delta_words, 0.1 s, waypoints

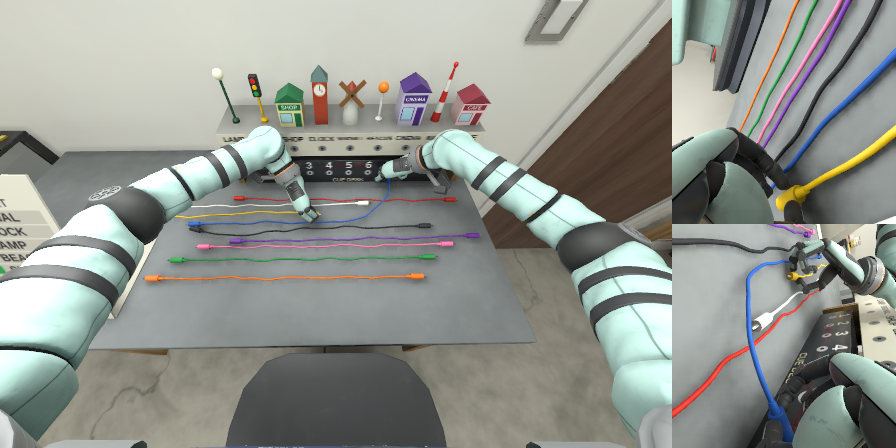R 145 468 464, -1 88 48, -100 0 -2, 3, tips 17 26 90, 18 46 91, 5 38 53. L -62 495 360, 39 91 16, -36 -1 93, 6, tips 14 -24 91, 15 -50 92, 5 -37 62. Base. Head 0 46. Camera 501, 0 83 55, 100 0 0

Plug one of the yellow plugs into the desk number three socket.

R away 2 close 3t500510495i499489493m500500500 L left 1 down 7 ccw 1 close 5t501498500i501504500m500500500 B500499500 E501500
